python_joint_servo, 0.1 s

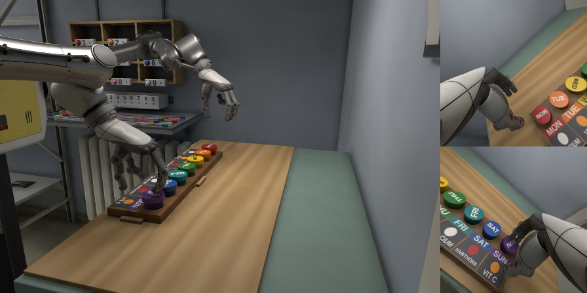R joints 90 55 -80 113 -118 70 -105, 580 -78 937, 1 0 -100, 99 17 1, 57, tips 13 14 134, 26 87 135, 7 87 135, -11 45 67. L joints 77 90 -74 127 68 -57 57, 610 336 1013, 0 0 -100, -99 13 0, 58, tips 13 -14 134, 26 -88 136, 6 -88 135, -11 -43 71. Torso joints 643. Base. Camera 948 -630 1208, -31 91 -28, 95 32 0
right.servo_j([1.564, 0.960, -1.389, 1.980, -2.068, 1.219, -1.830])
right.gripper.move(0.057)
right.move_thumb(0.013, 0.014, 0.134)
right.move_index(0.026, 0.087, 0.135)
right.move_middle(0.007, 0.087, 0.135)
right.move_ring(-0.011, 0.045, 0.067)
left.servo_j([1.351, 1.568, -1.298, 2.219, 1.192, -1.002, 1.000])
left.gripper.move(0.058)
left.move_thumb(0.013, -0.014, 0.134)
left.move_index(0.026, -0.088, 0.136)
left.move_middle(0.006, -0.088, 0.135)
left.move_ring(-0.011, -0.043, 0.071)
torso.move(0.643)
base.move(0.000, 0.000, 0.000)

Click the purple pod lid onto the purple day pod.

right.servo_j([1.553, 0.959, -1.394, 2.006, -2.086, 1.227, -1.805])
right.move_thumb(0.012, 0.013, 0.134)
right.move_index(0.026, 0.088, 0.135)
right.move_ring(-0.011, 0.044, 0.071)
left.servo_j([1.351, 1.567, -1.298, 2.217, 1.192, -1.002, 1.000])
left.move_thumb(0.012, -0.013, 0.134)
left.move_middle(0.006, -0.088, 0.136)
left.move_ring(-0.011, -0.044, 0.070)
